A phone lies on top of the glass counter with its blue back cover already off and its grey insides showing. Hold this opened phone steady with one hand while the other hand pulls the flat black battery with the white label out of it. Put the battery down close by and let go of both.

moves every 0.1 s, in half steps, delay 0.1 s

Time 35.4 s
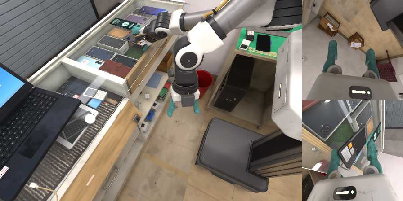C557 R480604399448567553453426548068e577549342 L518607303502596473600500508072e579508321

R524502479485500486500
R528498477489500491500
R536476470
R542458469499500497500
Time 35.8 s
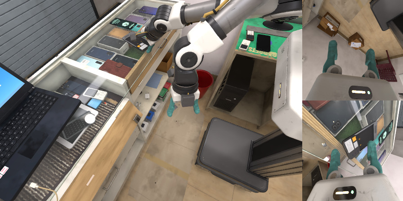C557 R484605394455577545446436555068e578543343 L518607303502596473600500508072e579508321

R531466479e520452486
Re508464518
R503496502e500474532
Re499478534
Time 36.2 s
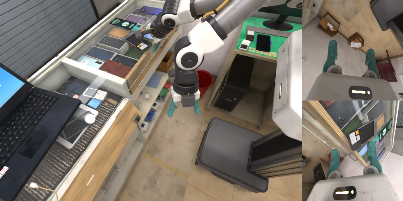C557 R489599390456577545446437555068e582533340 L518606303502596473600500508072e579508321

Re500478535
Re497482536
R504496500500500500504e501482538
R534486501496504500500e520456526
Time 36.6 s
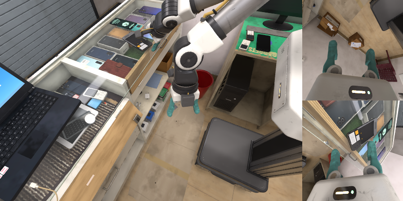C557 R489599390456577545446437555068e582528347 L518606303502596473600500508072e579508321

R575472503491510499500
R602464504487514499500
R611466510487514499500
R610472514488516497500
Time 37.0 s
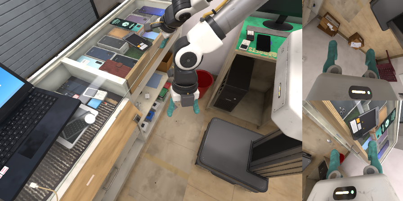C557 R502594390458580543449440562072e590515349 L518607303502596473600500508072e579508321

R610476518486516496500
R609484527485518498500
R609494539485518498500
R607502547484518495500
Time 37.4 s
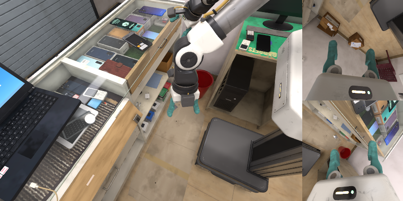C557 R524589394463584540456446572072e604502351 L518607303502596473600500508072e579508322

R605504550484518495500
R605506550485518498500
R605506550485518498500
R606506549486518496500
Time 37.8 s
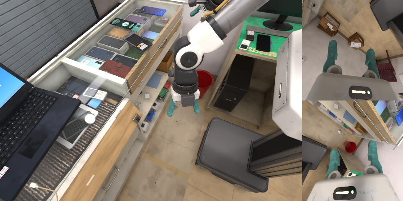C557 R545590403468588534465455583072e616495358 L518607303502596473600500508072e579508322

R600506547486518496500
R571504533489512498500
R531502514
R508500502498502499500
